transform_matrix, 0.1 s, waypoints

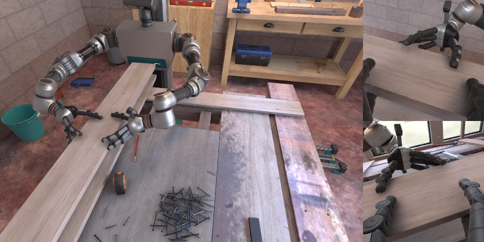R 803 -41 138, 20 96 -22, 97 -22 -10, 126, tips 0 -54 151, 23 63 151, 0 102 128, -23 63 151. L 802 55 135, 20 -96 -21, -97 -22 9, 126, tips 0 77 143, 23 -79 143, 0 -104 127, -23 -77 144. Base. Camera 1388 460 765, -73 -13 -67, -18 98 0
right matrix: 0.142 0.970 0.197 0.803 0.191 -0.222 0.956 -0.041 0.971 -0.098 -0.217 0.138; gripper: 0.126; thumb: 0.000 -0.054 0.151; index: 0.023 0.063 0.151; middle: 0.000 0.102 0.128; ring: -0.023 0.063 0.151
left matrix: 0.129 -0.972 0.198 0.802 -0.186 -0.220 -0.958 0.055 0.974 0.087 -0.209 0.135; gripper: 0.126; thumb: 0.000 0.077 0.143; index: 0.023 -0.079 0.143; middle: 0.000 -0.104 0.127; ring: -0.023 -0.077 0.144
base: 0.000 0.000 0.000

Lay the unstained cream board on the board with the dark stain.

right matrix: 0.074 0.990 0.123 0.793 0.210 -0.136 0.968 -0.027 0.975 -0.045 -0.218 0.147; gripper: 0.122; thumb: 0.000 -0.049 0.151; index: 0.023 0.061 0.151; middle: 0.000 0.078 0.142; ring: -0.023 0.060 0.151
left matrix: 0.055 -0.990 0.130 0.792 -0.202 -0.139 -0.969 0.041 0.978 0.027 -0.208 0.145; thumb: 0.000 0.073 0.145; index: 0.023 -0.077 0.144; middle: 0.000 -0.086 0.138; ring: -0.023 -0.077 0.145
